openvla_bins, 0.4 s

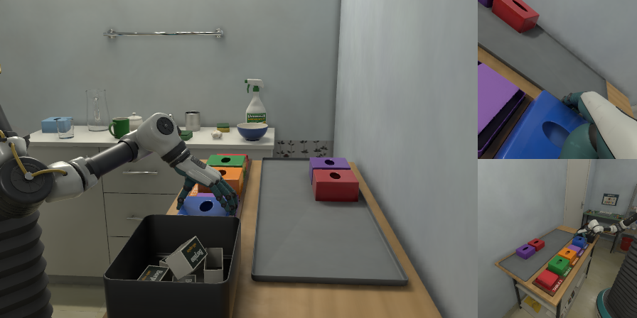R -78 119 1093, 2 95 31, 100 0 -8, 96, tips 15 -20 119, 21 113 121, 4 112 123, -12 112 119, -28 103 103. Base. Camera 486, -1 -96 -28

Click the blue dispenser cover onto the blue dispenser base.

128 130 128 128 128 128 255 128 128 128 128 128 128 128 128 128 128 128 128 128 128 128 128 128 128
